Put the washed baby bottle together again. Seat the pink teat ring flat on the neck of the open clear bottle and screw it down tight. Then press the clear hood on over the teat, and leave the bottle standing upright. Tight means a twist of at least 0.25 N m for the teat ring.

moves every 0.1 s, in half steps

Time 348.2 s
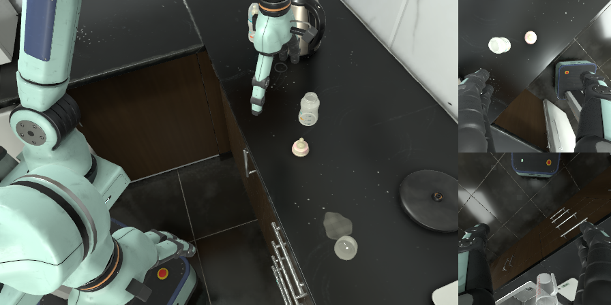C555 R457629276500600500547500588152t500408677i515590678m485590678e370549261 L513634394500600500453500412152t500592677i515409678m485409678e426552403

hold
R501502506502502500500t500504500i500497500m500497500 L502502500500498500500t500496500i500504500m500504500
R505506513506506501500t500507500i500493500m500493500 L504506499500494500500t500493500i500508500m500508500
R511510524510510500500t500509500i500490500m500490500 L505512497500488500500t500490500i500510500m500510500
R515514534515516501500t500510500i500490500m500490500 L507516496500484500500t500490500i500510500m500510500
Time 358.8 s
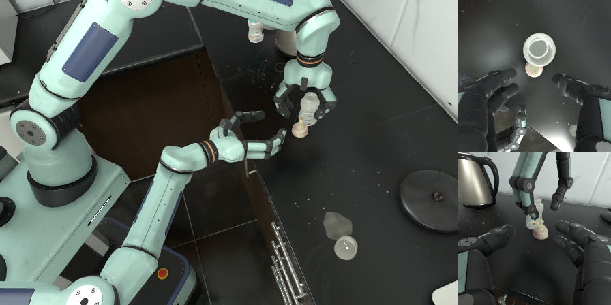C555 R510680395583519552553500415071t500453676i515546678m485546678e425652276 L534676404499600500594501466060t500542676i515460678m485460678e453572396

hold
hold
hold
L500512500t500498500i500502500m500502500
L500528500
L498544500t500492499i500506499m500506499
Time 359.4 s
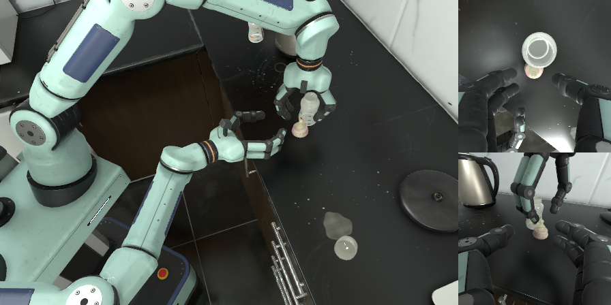C555 R510680395583519552553500415071t500453676i515546678m485546678e425652276 L534679404499600500594501466058t500541676i515461678m485461678e454573396

L498550500t500499500i500501500m500501500
L498550500
L500544500t500500501i500500501m500500501
L500532500t500496501i500504501m500504501
L500520500500500498500
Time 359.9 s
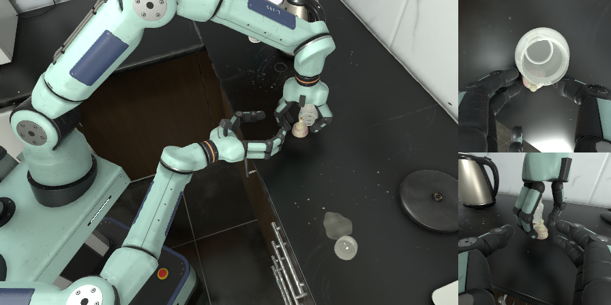C555 R510680395583519552553500415071t500453676i515546678m485546678e425652276 L534691404499600500594501466051t500537677i515463678m485463678e457578395

L500510498t500495500i500505500m500505500
Lt500494500i500506500m500506500
Lt500494500i500506500m500506500
Lt500495500i500506500m500506500
Lt500494500i500506500m500506500
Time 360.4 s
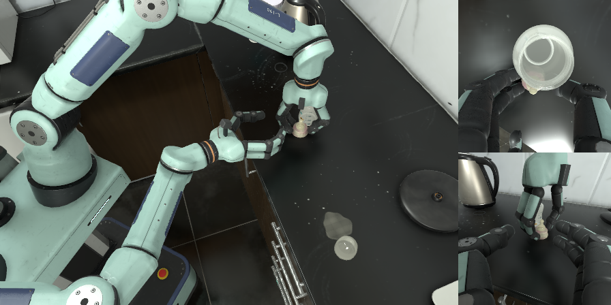C555 R510680395583519552553500415071t500453676i515546678m485546678e425652276 L534692404500600500594500466035t500530677i515472679m485472679e458578396

Lt500499500i500501500m500501500
Lt500488496i500508497m500509497
Lt500478491i500516494m500517494
Lt500470487i500523491m500523491
L497494496i500522492
L492486491i500523492m500523492
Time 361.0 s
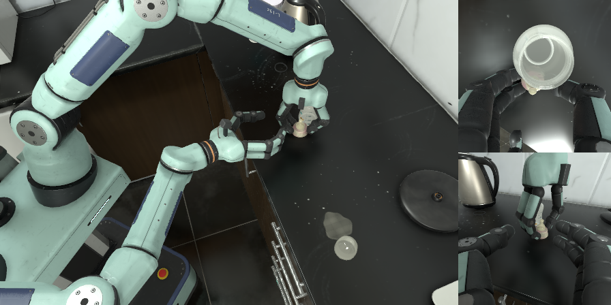C555 R510680396583519552553500415071t500453676i515546678m485546678e425652276 L534692404500600500594500466031t500527676i515474678m485473678e457578395

L492472489
L492458489
L495442493e478474502
L497426495e474472505
R505500503 L500416498500496500500
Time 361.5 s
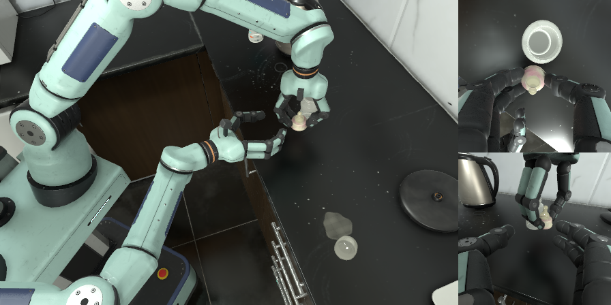C555 R510680395583519552553500415071t500453676i515546678m485546678e425652276 L532679402500600500594500466031t500527676i515474678m485473678e452571395

R512502508 L500418498500490502500
R524506516 L503428505500482502500
R537508523 L512444518500474500500
R544508528 L520464531500470500500
R544510528 L526484540500472502500
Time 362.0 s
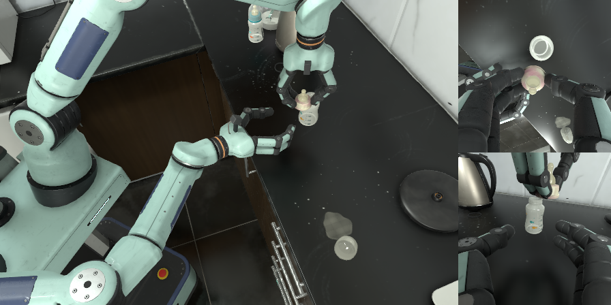C555 R517681400583519552553500415071t500453676i515546678m485546678e425652284 L535662405501600500599499484031t500527676i515474678m485473678e449568395

R542510524 L526496540500476502500
R535508522 L523500536500478500500
R526506517 L518500529500482500500
R516504511 L514502522500484500500
R511502506 L511506514500488500500
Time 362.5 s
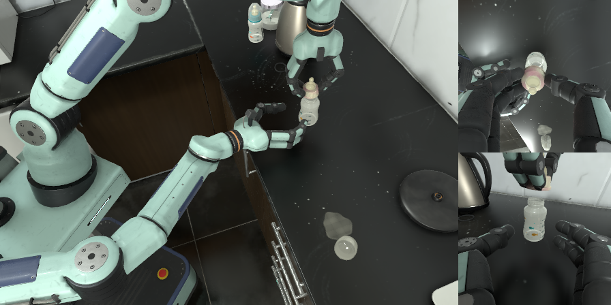C555 R526683406583519552553500415071t500453676i515546678m485546678e424652294 L540662414500600500600500503031t500527676i515474678m485473678e455575396

L505508507500492500500
L501506506502496498500
L500502502
hold
L500498500500500500500
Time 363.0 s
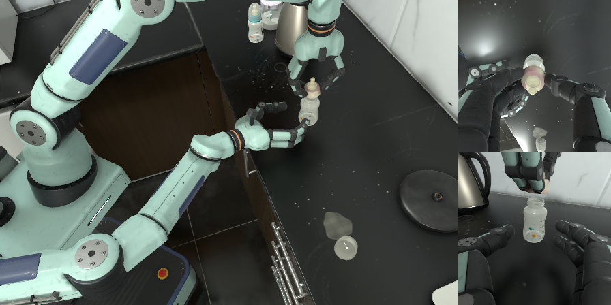C555 R527683406583519552553500415071t500453676i515546678m485546678e424652295 L541663415500600500600500507031t500527676i515474678m485473678e456576396

hold
R500500500 L500500500
R509502506 L500502500500496500500
R521504514 L500502500500494500500
R533508522 L500504500500492500500
R540510527 L500506500500490500500
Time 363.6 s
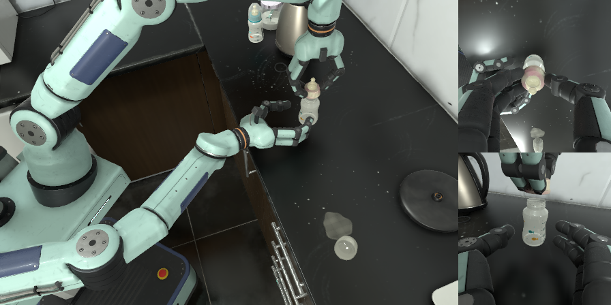C555 R531685409583519552553500415071t500453676i515546678m485546678e423652301 L541664415500600500599500511031t500527676i515474678m485473678e456576396

R540508525 L500506500500490500500
R533506520t500502500i500498500m500498500 L500504500500492500500
R525504515t500505500i500495500m500495500 L500502500500494500500
R516502509 L500502498500496500500
R507502505t500505500i500495500m500495500
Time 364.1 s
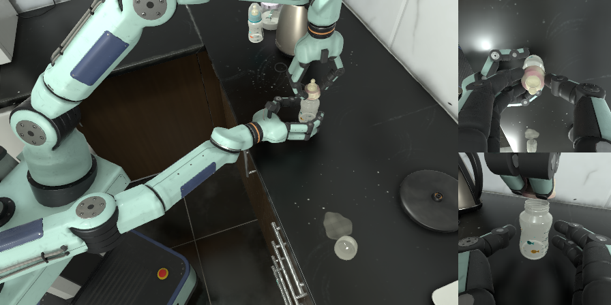C555 R539686414583519553554500416063t500457677i515542678m485542678e417654319 L541665415500600500598500517031t500527676i515474678m485473678e456577396

Rt500505500i500495500m500495500 L500500500
Rt500505500i500495500m500495500
R500498500t500505500i500495500m500495500
Rt500505500i500495500m500495500
Rt500505500i500495500m500495500
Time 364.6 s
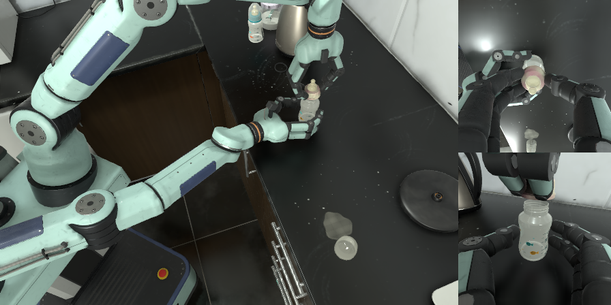C555 R539686414583519552553500415049t500464677i515535678m485536678e416654320 L541665415500600500598500518031t500527676i515474678m485473678e457577396

Rt500501500i500495500m500499500
Ri500495500
Rt500507498i500496499m500495499
Rt500519495i500489497m500486497 L500504498
Rt500529490i500481494m500478494 L498510498
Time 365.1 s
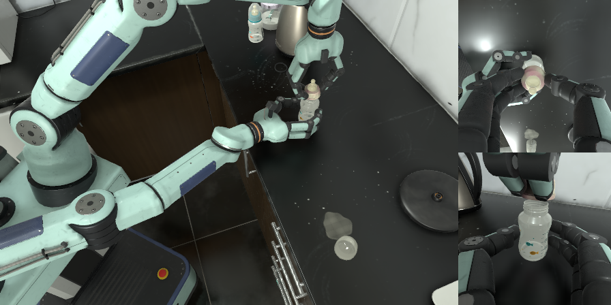C555 R539686414583519552553500415045t500466676i515532678m485534678e416654320 L541665415500600500598500518031t500527676i515474678m485473678e457577396

Rt500530489i500478493m500476493 L498518498
Ri500477493m500476493 L498520500
L500520500
L500516500
L500512500
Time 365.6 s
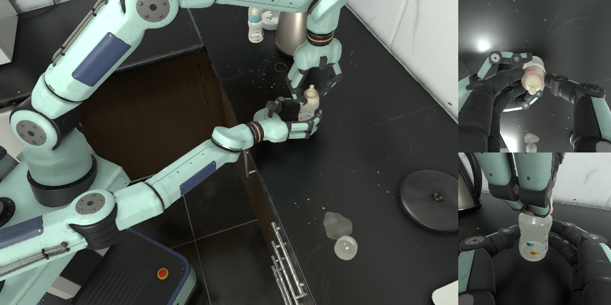C555 R539686414583519552553500415043t500467676i515531678m485534678e416654320 L541670415500600500598500518031t500527676i515474678m485473678e457578396

hold
L500504500
hold
hold
L500504500500524500500
L500504500500552500500
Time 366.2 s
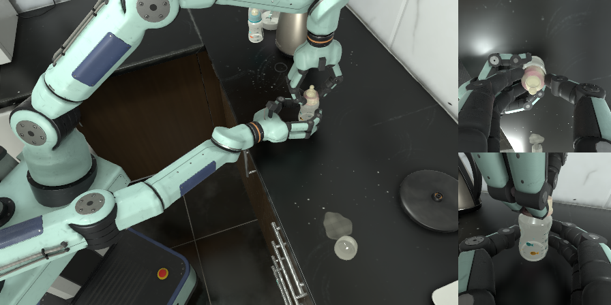C555 R539686414583519552553500415043t500467676i515531678m485534678e416654320 L541670415500600500600500506031t500527676i515474678m485473678e457578396

L500504500500572500500
L500504500500586500500
L500504500500592500500e494502524
L500504500500592498500
L498504500500590498500
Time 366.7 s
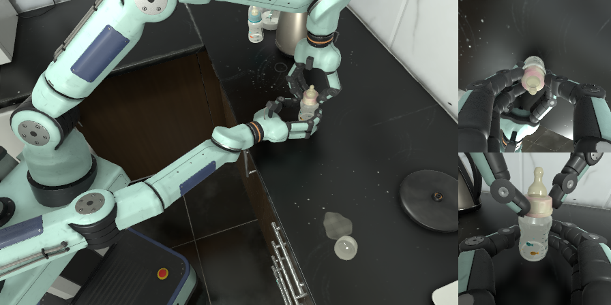C555 R539686414583519552553500415043t500467676i515531678m485534678e416654320 L541670415500600500575500434031t500527676i515474678m485473678e456578401

L498504500500590500500
L500504500500592500500
L500504500500592500500
L498504500500592500500
L498504500500592500500
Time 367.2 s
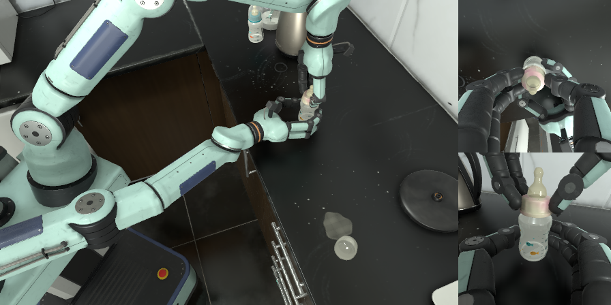C555 R539686414583519552553500415043t500467676i515531678m485534678e416654320 L541671414500600500502500400031t500527676i515474678m485473678e456578404

L498504500500590500500
L498504502500590500500
L498504502500592500500
L500504502500592500500e496508521
L500504502500590500500
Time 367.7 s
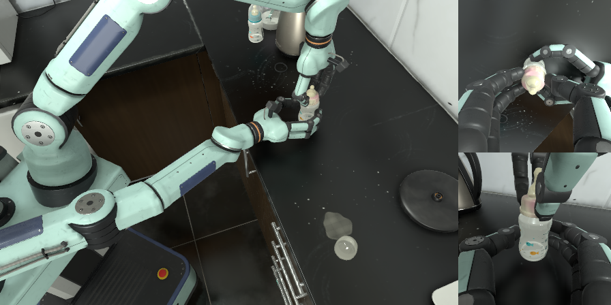C555 R539686414583519552553500415043t500467676i515531678m485534678e416654320 L540671414500600500428500431031t500527676i515474678m485473678e454579408

L500504502500590500500
L500504502500590500500
L498504502500590500500
L500504502500588500500
L500504502500588502500
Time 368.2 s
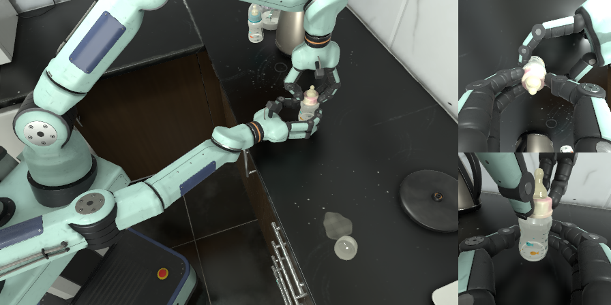C555 R539686414583519552553500415043t500467676i515531678m485534678e416654320 L540671415500600500400500504031t500527676i515474678m485473678e454580411

L500504502500588502500
L500504502500588500500
L500504502500588500500
L502504502500586500500
L502504502500586500500e503510516
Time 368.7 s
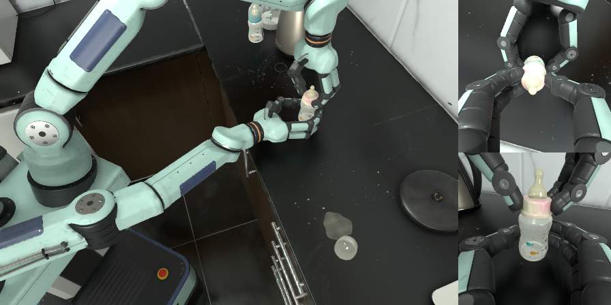C555 R539686414583519552553500415043t500467676i515531678m485534678e416654320 L540671415500600500433500574031t500527676i515474678m485473678e454581414

L502504502500588500500
L502504502502588500500
L502504500502588500500
L502504500502588500500
L502504502500588500500
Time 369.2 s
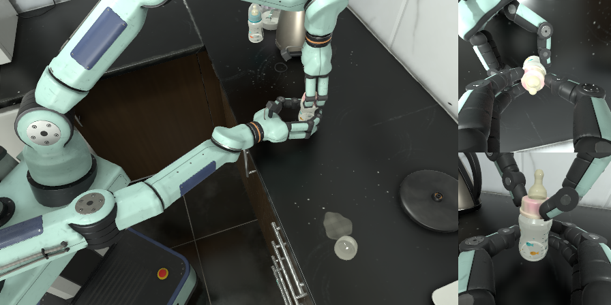C555 R539686414583519552553500415043t500467676i515531678m485534678e416654320 L541671415500600500507500600031t500527676i515474678m485473678e453583417

L502504500500586502500
L502504500502580500500t500484495i500513496m500513496
L502504500502566500500t500499500i500501500m500501500
L500504500500546500500t500501500i500499500m500499500
L500504500500524500500
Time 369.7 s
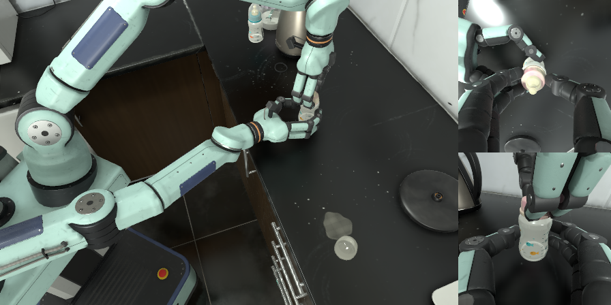C555 R539686414583519552553500415043t500467676i515531678m485534678e416654320 L541671415500600500560500580035t500529677i515472678m485472678e454584418

L500504500t500500499
Lt500501500i500499500m500499500
Lt500504500i500496500m500495500
Lt500508500i500492500m500492500
Li500492500
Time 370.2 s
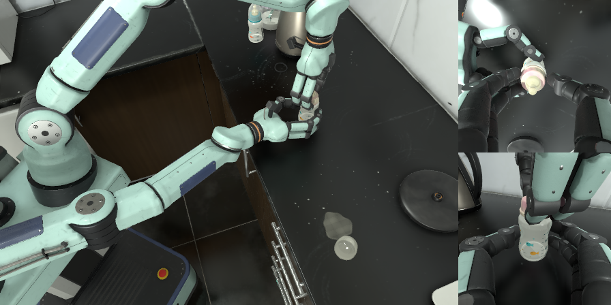C555 R539686414583519552553500415043t500467676i515531678m485534678e416654320 L541672415500600500561500579047t500535676i515466678m485466678e454584418

Lt500504500i500496500m500497500
Lt500501500
Li500501500
L500500500500488500500e501504504
L500500500500466500500
L498500500500446500500
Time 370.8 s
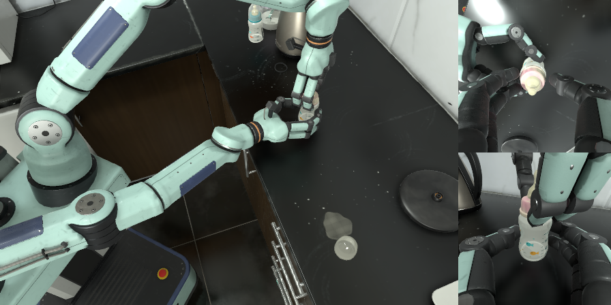C555 R539686414583519552553500415043t500467676i515531678m485534678e416654320 L541672416500600500552500586051t500537676i515464678m485464678e454585418

L498498498500428500500
L498498498500416500500
L500498498500414500500
L498498500500414500500
L498500500500414500500
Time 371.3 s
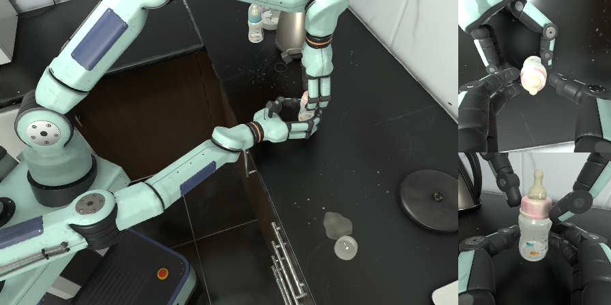C555 R539686414583519552553500415043t500467676i515531678m485534678e416654320 L541672416500600500481500598050t500537676i515464678m485464678e454583416

L498500498500414500500e499498496
L500498498500412500500
L498498500500412500500
L500498498500414500500
L500500498500414500500
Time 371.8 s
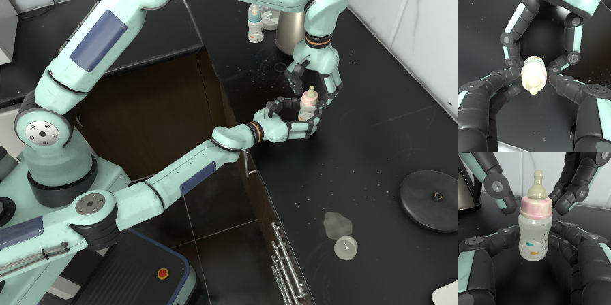C555 R539686414583519552553500415043t500467676i515531678m485534678e417654320 L540672415500600500416500554050t500537676i515464678m485464678e454582414

L500500498500414500500
L500500498500414500500
L500500498500414500500
L500500498500418500500t500498500i500502500m500503500
L500498500500432500500t500496500i500505500m500505500
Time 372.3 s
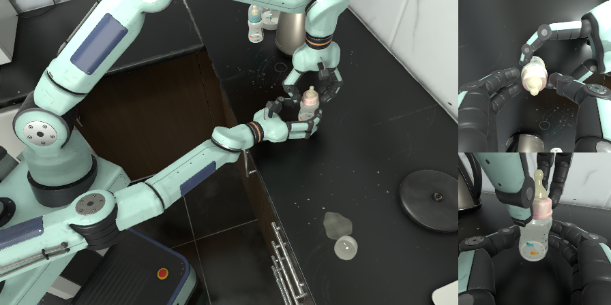C555 R539686414583519552553500415043t500467676i515531678m485534678e417654320 L540672415500600500402500478050t500537676i515465678m485465678e455580410

L500498498500450500500t500496500i500505500m500505500e498498500
Lt500496500i500505500m500505500
Lt500496500i500505500m500505500
Lt500496500i500505500m500505500
L500500500500508500500t500496500i500505500m500505500
